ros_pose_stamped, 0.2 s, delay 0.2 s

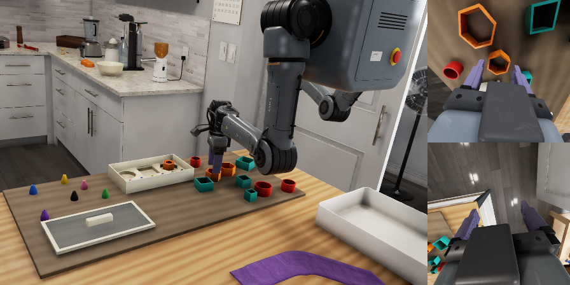R 567 -378 184, 20 -5 -98, 0 -100 5, 94. L 355 151 65, 0 0 -100, -90 43 0, 62. Base. Camera -602 975 608, 72 -61 -34, -61 -78 11
right_pose: {position: {x: 0.5675, y: -0.3779, z: 0.1843}, orientation: {x: 0.995, y: 0.000, z: 0.101, w: 0.023}}
right_gripper: {position: 0.0940}
left_pose: {position: {x: 0.3549, y: 0.1514, z: 0.0649}, orientation: {x: 0.535, y: -0.845, z: -0.002, w: 0.001}}
left_gripper: {position: 0.0625}
base: {forward: 0.0000, left: 0.0000, turn_left: 0.000}

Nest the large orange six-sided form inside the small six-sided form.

right_pose: {position: {x: 0.5673, y: -0.3779, z: 0.1842}, orientation: {x: 0.995, y: 0.000, z: 0.101, w: 0.023}}
left_pose: {position: {x: 0.3557, y: 0.1525, z: 0.0419}, orientation: {x: 0.531, y: -0.847, z: 0.004, w: 0.000}}
base: {forward: -0.0001, left: 0.0000, turn_left: 0.000}
